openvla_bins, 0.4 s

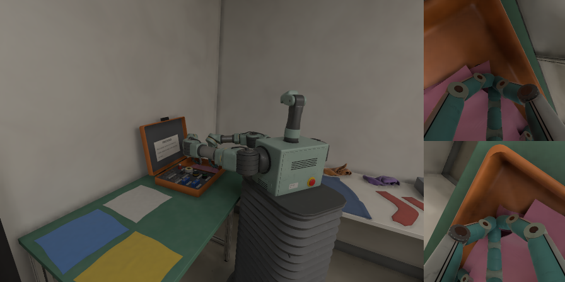R 26 189 1458, 9 84 54, -40 53 -75, 0, tips 0 -5 148, 9 6 147, -6 3 148. L -99 168 1510, 16 76 63, 42 -63 65, 0, tips 0 4 148, 8 -3 148, -7 -4 149. Base. Camera 622, 4 -96 -28

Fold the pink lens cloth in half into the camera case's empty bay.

128 126 126 128 128 128 5 128 128 128 128 128 128 128 128 128 128 125 127 128 128 128 12 128 128 128 128 128 128 128 128 128 128 128 128
